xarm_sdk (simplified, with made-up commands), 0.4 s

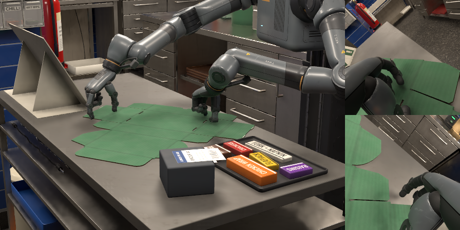R 730 -20 865, -8 -2 -100, 97 24 -8, 47, tips 17 3 123, 27 89 124, 6 44 75, -13 40 67. L 414 117 846, 1 -8 -100, -17 98 -8, 24, tips 17 -19 108, 26 -74 109, 6 -44 75, -13 -40 67. Base. Camera 1049 1726 1404, -29 -91 -30, -95 31 -1
right.set_servo_cartesian([730.3, -20.0, 864.8, -175.3, 0.3, 103.8])
right.set_gripper_position(415)
right.move_thumb(16.8, 3.2, 122.6)
right.move_index(27.5, 89.2, 124.0)
right.move_middle(5.6, 44.0, 75.1)
right.move_ring(-13.1, 40.3, 67.0)
left.set_servo_cartesian([414.0, 117.5, 846.3, -175.6, 0.1, -170.2])
left.set_gripper_position(211)
left.move_thumb(17.5, -18.8, 108.0)
left.move_index(26.5, -74.2, 109.4)
left.move_middle(5.6, -44.0, 75.1)
left.move_ring(-13.1, -40.0, 66.9)
base.move(0.0, 0.0, 0.0)

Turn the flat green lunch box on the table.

right.set_servo_cartesian([729.7, -20.0, 860.9, -175.3, 0.3, 103.9])
right.set_gripper_position(414)
right.move_thumb(16.9, 3.2, 122.6)
right.move_index(27.4, 89.4, 124.0)
right.move_middle(5.6, 44.0, 75.2)
right.move_ring(-13.1, 41.0, 67.0)
left.set_servo_cartesian([413.5, 117.5, 842.5, -175.6, 0.1, -170.2])
left.set_gripper_position(214)
left.move_thumb(17.4, -18.6, 108.2)
left.move_index(26.2, -74.4, 109.4)
left.move_middle(5.6, -44.0, 75.2)
left.move_ring(-13.1, -40.0, 67.4)
